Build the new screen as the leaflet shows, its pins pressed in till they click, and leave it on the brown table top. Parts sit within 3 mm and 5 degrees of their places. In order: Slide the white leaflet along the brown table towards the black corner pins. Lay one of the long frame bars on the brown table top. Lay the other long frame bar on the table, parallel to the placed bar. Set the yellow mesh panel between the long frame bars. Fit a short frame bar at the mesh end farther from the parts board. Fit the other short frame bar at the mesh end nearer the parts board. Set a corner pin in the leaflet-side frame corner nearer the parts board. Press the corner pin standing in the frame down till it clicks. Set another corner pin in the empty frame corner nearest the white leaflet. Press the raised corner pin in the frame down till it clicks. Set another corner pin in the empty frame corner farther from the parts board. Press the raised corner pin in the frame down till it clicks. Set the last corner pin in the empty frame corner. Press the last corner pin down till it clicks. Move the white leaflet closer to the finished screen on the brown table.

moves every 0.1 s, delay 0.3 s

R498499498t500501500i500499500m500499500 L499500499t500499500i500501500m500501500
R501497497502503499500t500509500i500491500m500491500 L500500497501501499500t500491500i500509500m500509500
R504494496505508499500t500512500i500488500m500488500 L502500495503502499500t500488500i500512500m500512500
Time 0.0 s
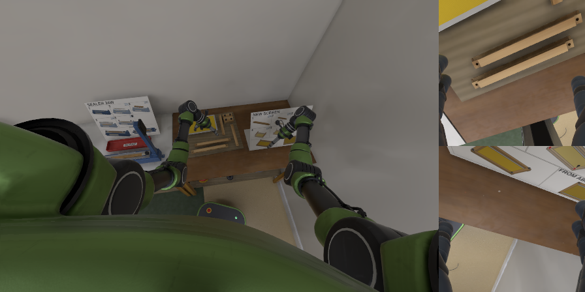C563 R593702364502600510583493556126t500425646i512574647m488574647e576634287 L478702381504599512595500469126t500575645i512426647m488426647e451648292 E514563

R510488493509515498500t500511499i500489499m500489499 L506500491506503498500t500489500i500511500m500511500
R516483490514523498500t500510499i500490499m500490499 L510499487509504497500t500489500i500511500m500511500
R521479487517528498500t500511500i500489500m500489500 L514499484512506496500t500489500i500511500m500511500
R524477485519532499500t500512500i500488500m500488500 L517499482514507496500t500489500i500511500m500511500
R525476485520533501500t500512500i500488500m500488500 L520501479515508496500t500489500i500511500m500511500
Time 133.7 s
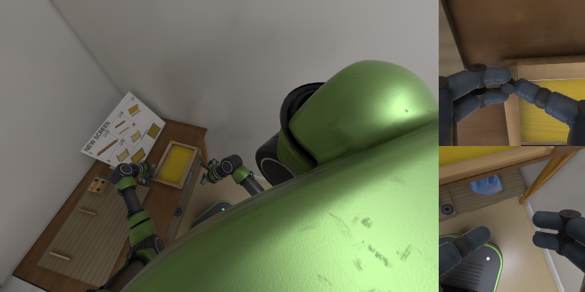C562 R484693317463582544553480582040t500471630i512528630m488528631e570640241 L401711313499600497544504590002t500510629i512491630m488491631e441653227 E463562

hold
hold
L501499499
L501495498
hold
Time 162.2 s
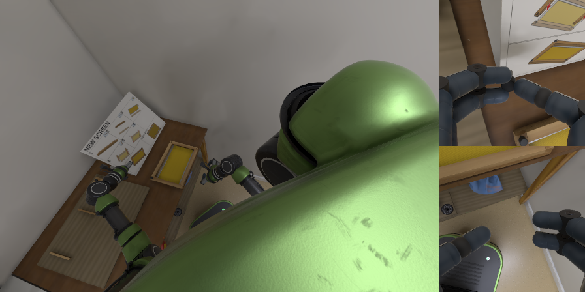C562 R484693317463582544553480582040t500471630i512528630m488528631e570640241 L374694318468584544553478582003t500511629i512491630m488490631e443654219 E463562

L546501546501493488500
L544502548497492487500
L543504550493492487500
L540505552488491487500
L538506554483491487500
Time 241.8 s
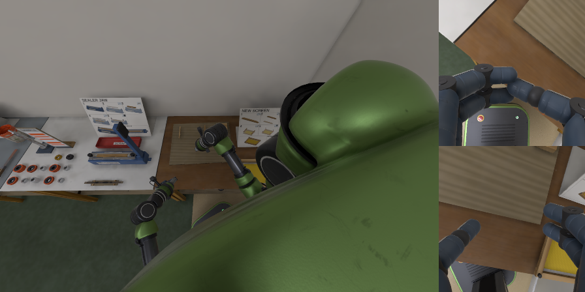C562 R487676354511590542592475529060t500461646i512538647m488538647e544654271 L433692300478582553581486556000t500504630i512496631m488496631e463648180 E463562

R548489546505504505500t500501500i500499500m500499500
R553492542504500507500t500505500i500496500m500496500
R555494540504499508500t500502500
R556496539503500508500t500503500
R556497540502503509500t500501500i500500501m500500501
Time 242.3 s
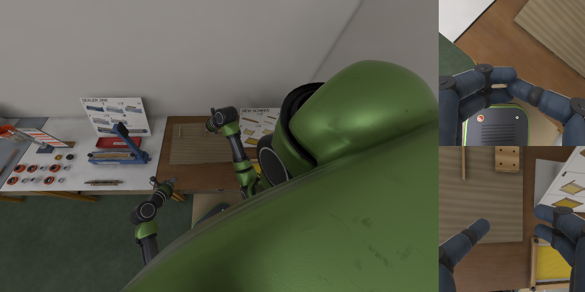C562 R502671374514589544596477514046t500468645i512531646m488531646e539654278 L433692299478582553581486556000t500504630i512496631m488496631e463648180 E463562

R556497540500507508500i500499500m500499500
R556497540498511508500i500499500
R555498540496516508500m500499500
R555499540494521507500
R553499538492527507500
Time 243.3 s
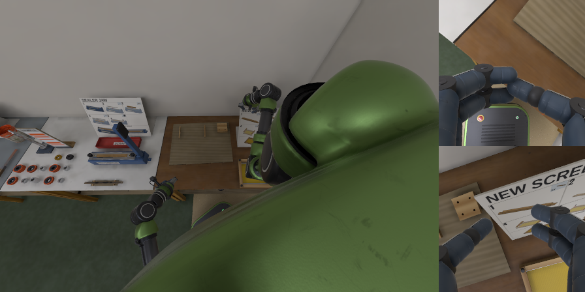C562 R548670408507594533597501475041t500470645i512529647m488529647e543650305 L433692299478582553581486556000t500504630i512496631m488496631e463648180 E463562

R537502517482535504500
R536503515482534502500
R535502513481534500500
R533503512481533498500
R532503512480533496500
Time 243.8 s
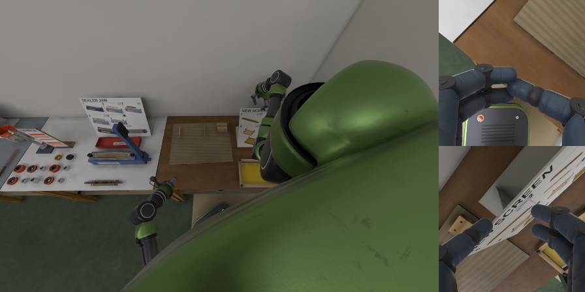C562 R567672418507600499569495428041t500470645i512529647m488529647e552640326 L433692299478582553581486556000t500504630i512496631m488496631e463648179 E463562

R531503511480533495500
R530503510480531493500
R528503509481529492500
R523502507484523492500
R517501504488517493500
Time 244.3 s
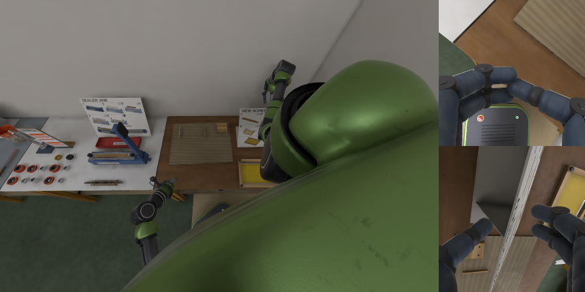C562 R579673422503595470532470410041t500470645i512529647m488529647e557629339 L433692299478582553581486556000t500504630i512496631m488496631e463648179 E463562

R509500501493509495500
R504499499497504497500
R501499499
hold
hold
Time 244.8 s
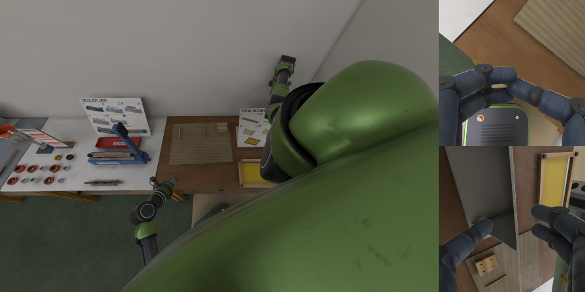C562 R587675424501587450503450413041t500470645i512529647m488529647e561611353 L432692299477582553581486556000t500504630i512496631m488496631e463648179 E463562

hold
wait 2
R499498497
R497498497
hold
hold
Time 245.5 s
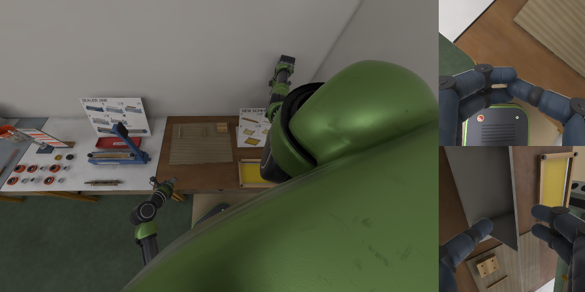C562 R587675424501587451502451413041t500470645i512529647m488529647e561610354 L433692299477582553581486556000t500504630i512496631m488496631e463648179 E463562

hold
hold
hold
R500498498
hold
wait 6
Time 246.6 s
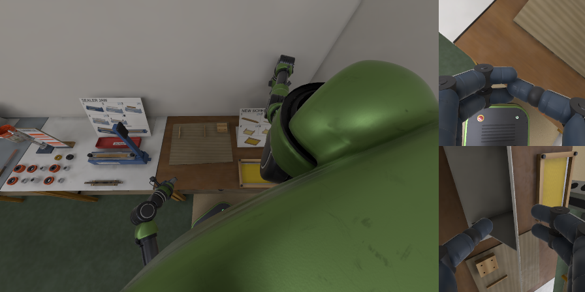C562 R587674424501587451502451413041t500470645i512529647m488529647e561611354 L433692299477582553581486556000t500504630i512496631m488496631e463648179 E463562

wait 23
R500505494
R500512490
R501519486
R501521485
R501520485
R501518486
R501512490
hold
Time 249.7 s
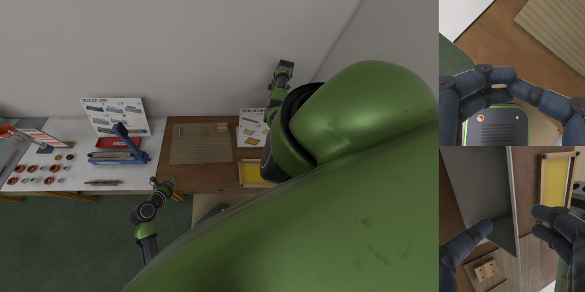C562 R587680421501587451502451413041t500470645i512529647m488529647e561615351 L433692299477582553581486556000t500504630i512496631m488496631e463648179 E463562

R500501497
hold
hold
hold
hold
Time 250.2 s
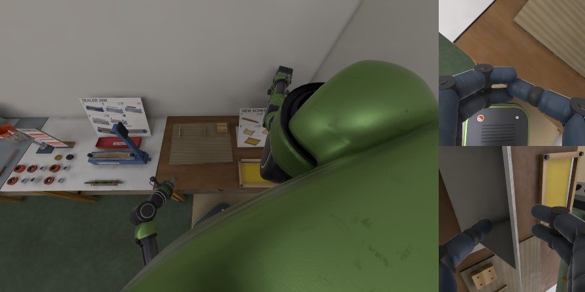C562 R587685418501587451502451413041t500470645i512529647m488529647e560619348 L433692299477582553581486556000t500504630i512496631m488496631e463648179 E463562

hold
Rt500501500i500499500m500499500
Rt500505500i500495500m500494500
Ri500495500
Rt500505500i500495500m500494500
Rt500505500i500495500m500494500
Rt500505500i500495500m500494500
Rt500505500i500495500m500494500
Rt500505500i500495500m500494500
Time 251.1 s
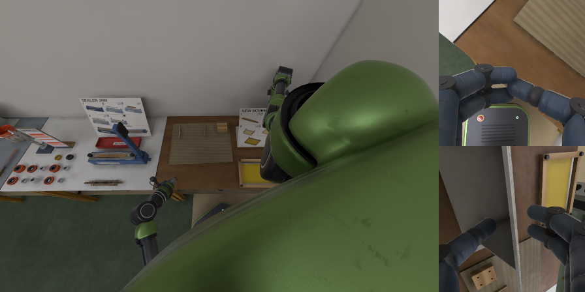C562 R587685417501587451502451413031t500475645i512524647m488523647e560619348 L433692299477582553581486556000t500504630i512496631m488496631e463648179 E463562

Rt500505500i500495500m500494500
Rt500505500i500495500m500494500
Rt500505500i500495500m500494500
Rt500505500i500495500m500494500
Rt500505500i500495500m500494500
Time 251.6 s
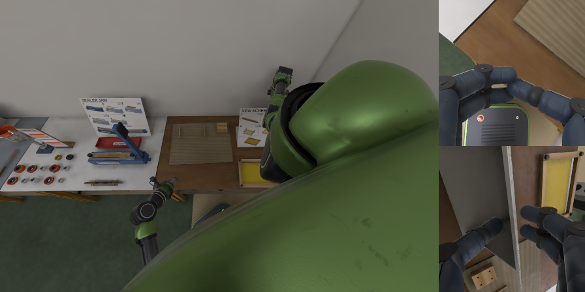C562 R587685418501587451502451413015t500483645i512517647m488514647e560619348 L433692299477582553581486556000t500504630i512496631m488496631e463648179 E463562

Rt500505500i500494500m500499499
Rt500505500i500494500
R500497494t500501499i500499499m500496498
R500493487t500509495i500491496m500488496
R500489479t500519489i500484492m500481492
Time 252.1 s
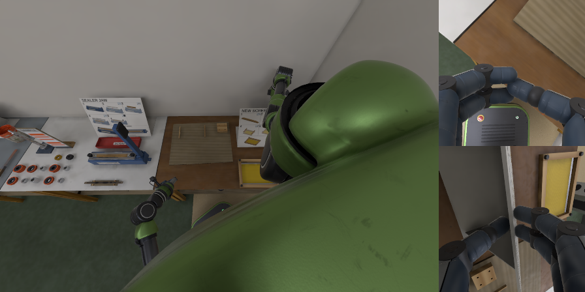C562 R587685418501587451502450413002t500491645i512510647m488509648e560619348 L433692299477582553581486556000t500504630i512496631m488496631e463648179 E463562

R500486475t500524485i500481490m500479490
R500485472
R500486472
R500486472t500523487
R500487472
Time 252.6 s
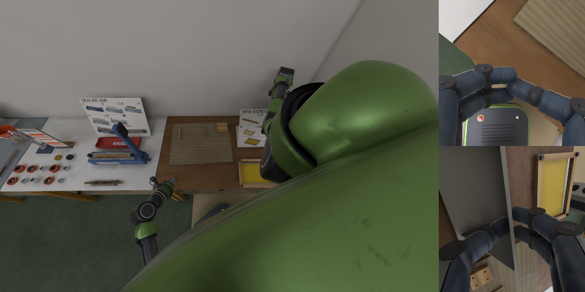C562 R587683412501587451502451413000t500492644i512507646m488506646e559626342 L433692299477582553581486556000t500504630i512496631m488496631e463648179 E463562

R500489472
R500490471
R500491470
R500493470
R500495470
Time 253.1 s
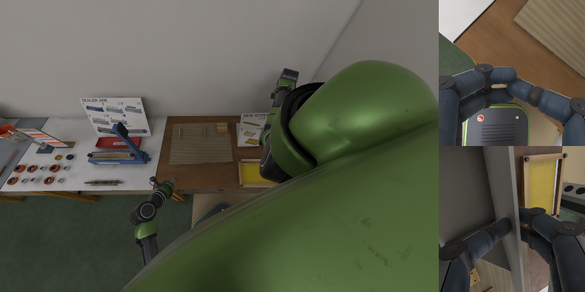C562 R588678401501587451502451413000t500493644i512507646m488507647e558634332 L432692299477582553581486557000t500504630i512496631m488496631e463648179 E463562

R500497470
R500497470
R500498470
R500498469
R500498469
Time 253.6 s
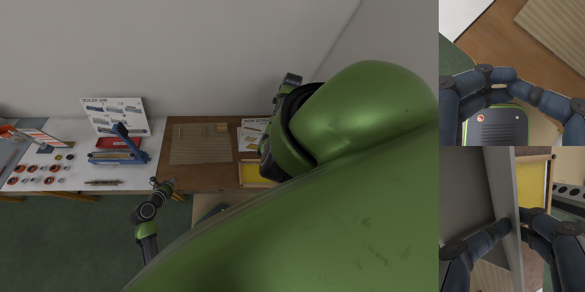C562 R588676389501587451502451413000t500493644i512507646m488507647e556641323 L432692299477582553581486556000t500504630i512496631m488496631e463648179 E463562

R500498469
R500498470
R500499470
R500499470
R500500473
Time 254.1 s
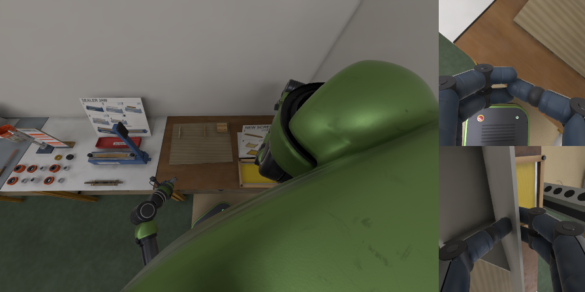C562 R588675377501587451502451413000t500493644i512507646m488507647e554646314 L433692299477582553581486556000t500504630i512496631m488496631e463648179 E463562

R500501477
R499503489
R499505505t500521488i500481490m500479489
R499505518
R499505526
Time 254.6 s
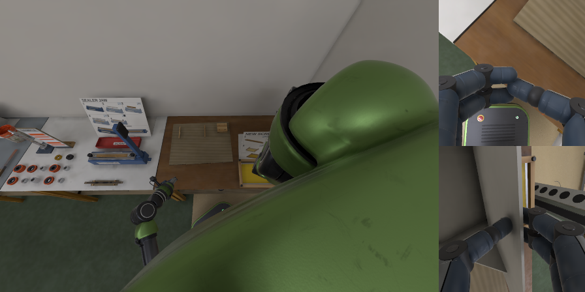C562 R588676366501587451502451413000t500493644i512507646m488507647e551649305 L433692299477582553581486557000t500504630i512496631m488496631e463648180 E463562

R499505528
R499505527
R499506526
R499506526
R499506526
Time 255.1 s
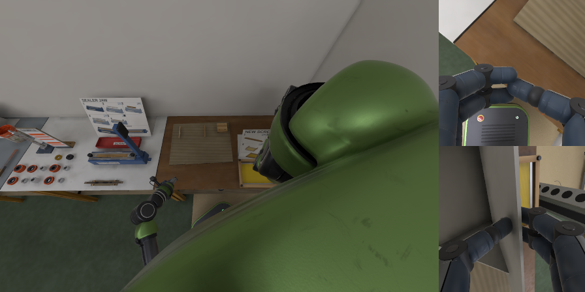C562 R588678372501587450502450413000t500493644i512507646m488507647e553647310 L433692299477582553581486556000t500504630i512496631m488496631e463648180 E463562

R499507526
R500509525
R499510523
R499508517
R499505509
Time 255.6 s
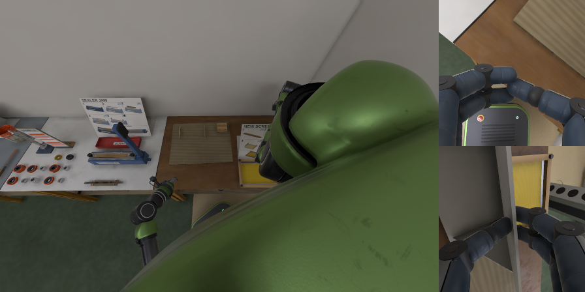C562 R588681384501587450502450413000t500493644i512507646m488507647e555643319 L433692299477582553581486556000t500504630i512496631m488496631e463648180 E463562

hold
R500500499
hold
hold
hold
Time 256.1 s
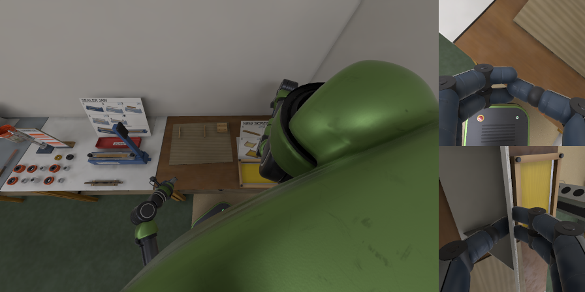C562 R587685391501587450502450413000t500493644i512507646m488506647e556640324 L433692299477582553581486556000t500504630i512496631m488496631e463648179 E463562

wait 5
Rt500513494i500489495m500487494
Rt500502499i500498499m500498499
Rt500499500i500501500m500501500
R500500498t500498500i500503500m500503500
Rt500498500i500504500m500504500
Rt500494500i500506500m500508500
Rt500484500i500514500m500515500
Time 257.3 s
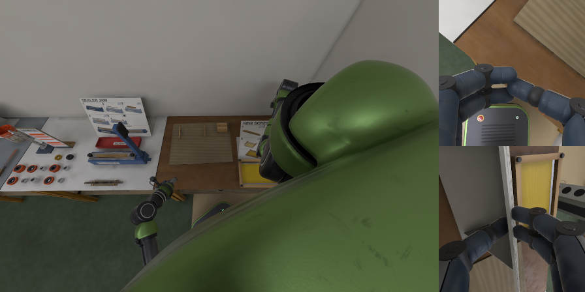C562 R588685391501587450502450413000t500491645i512508646m488507647e556640324 L433692299477582553581486556000t500504630i512496631m488496631e463648179 E463562

Rt500480500i500517500m500518500
Rt500487500i500514500
hold
hold
hold
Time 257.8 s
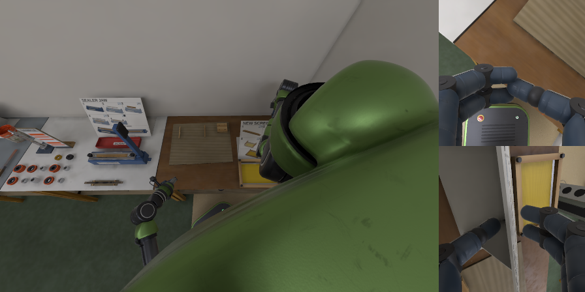C562 R588685391501587451502451413034t500473645i512523646m488524647e556641324 L433692299477582553581486556000t500504630i512496631m488496631e463648180 E463562

R500496501
R499489505
R499480509
R499470512
R500463509
R500458502
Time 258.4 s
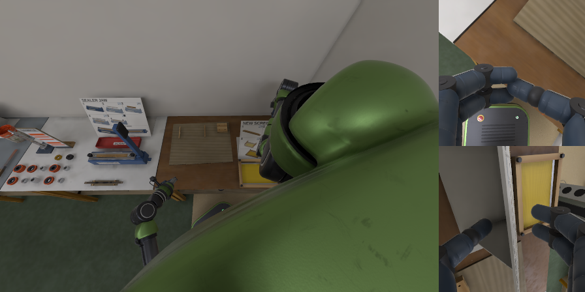C562 R588684392501587450502450413042t500470645i512529646m488529647e556640324 L433692299477582553581486556000t500504630i512496631m488496631e463648180 E463562

R500457494
R499462487
R500471486
R500483489
hold
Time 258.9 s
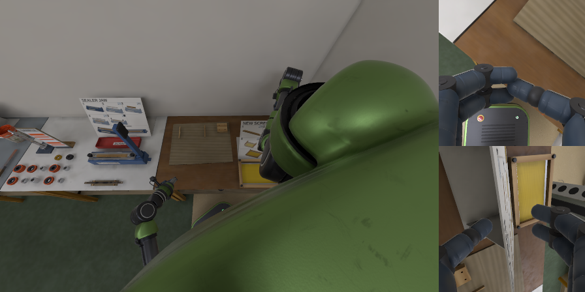C562 R588670394501587451502451413042t500470645i512529646m488529647e557637329 L433692299477582553581486556000t500504630i512496631m488496631e463648179 E463562

hold
R500499499500501500500
hold
hold
hold
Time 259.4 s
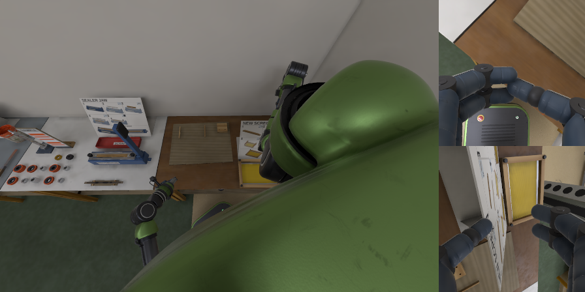C562 R588662391501587451502451413042t500470645i512529646m488529647e558637329 L433692299477582553581486557000t500504630i512496631m488496631e463648180 E463562

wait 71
Lt500501500
Lt500504500i500496500m500496500
Lt500515501i500485501m500486501
Lt500522501i500480500m500477500
Lt500522499i500478499m500480499
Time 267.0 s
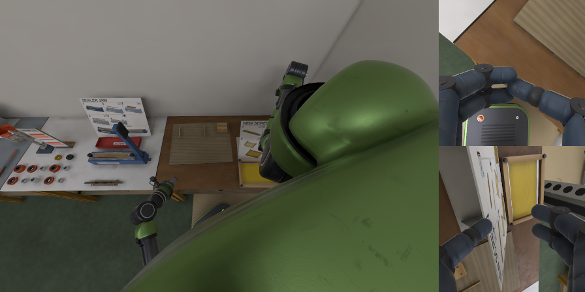C562 R588662391501587451501451413042t500470645i512529646m488529647e558637329 L433692299477582553581486556000t500505629i512496631m488496631e463648179 E463562

Lt500514499m500486499
hold
hold
hold
Lm500499500
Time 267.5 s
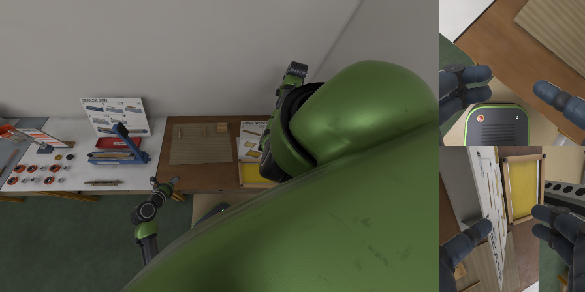C562 R588662391501587451501451413042t500470645i512529646m488529647e558637329 L433692299477582553581486556042t500530630i512471631m488472631e463648179 E463562

hold
hold
hold
hold
L499499498
L499499497
hold
L500500498
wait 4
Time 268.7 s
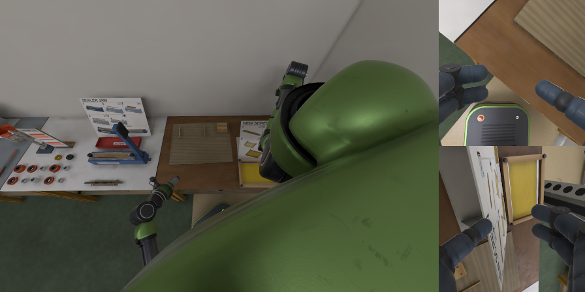C562 R588662391501587451501451413042t500470645i512529646m488529647e558637329 L432692299477582553581486556045t500532630i512470630m488470631e463648179 E463562

hold
hold
hold
hold
hold
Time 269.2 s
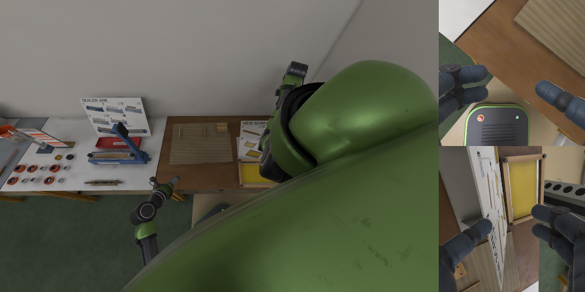C562 R588662391501587451501451413042t500470645i512529646m488529647e558637329 L432692299477582553581486556045t500532630i512470630m488470631e463648179 E463562

hold
hold
hold
hold
hold
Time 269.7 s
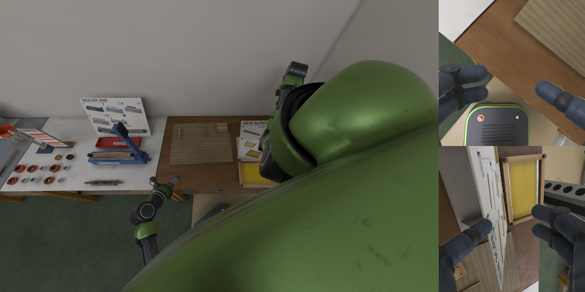C562 R588662391501587451501451413042t500470645i512529646m488529647e558637329 L432692299477582553581486556045t500532630i512470630m488470631e463648179 E463562

done
